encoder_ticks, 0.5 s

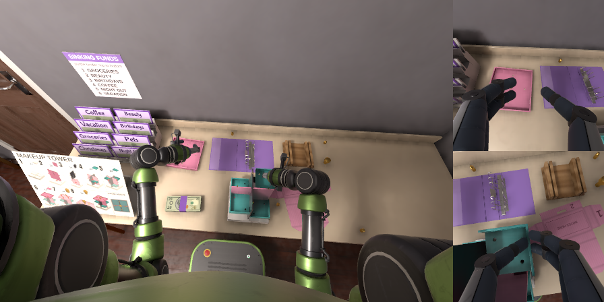R joints 1 -20 130 38 -85 88, 419 -168 170, 42 -5 -91, -6 -100 3, 0, tips 0 -8 142, 12 8 145, -12 9 145. L joints 12 -12 121 51 -82 61, 520 200 201, 70 -6 -71, -8 -100 0, 39, tips 0 29 145, 12 -28 147, -12 -28 147. Torso joints 697. Base. Camera 98 5 906, 50 4 -87, 7 -100 0
2063,1816,3530,2475,1081,3047,0,0,-8,142,12,8,145,-12,9,145,2188,1911,3423,2633,1113,2744,39,0,29,145,12,-28,147,-12,-28,147,697,0,0,2048

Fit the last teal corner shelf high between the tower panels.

2055,1806,3530,2477,1092,3048,0,0,0,139,12,0,142,-12,2,142,2188,1911,3424,2633,1112,2744,39,0,28,145,12,-27,147,-12,-27,147,697,0,0,2048
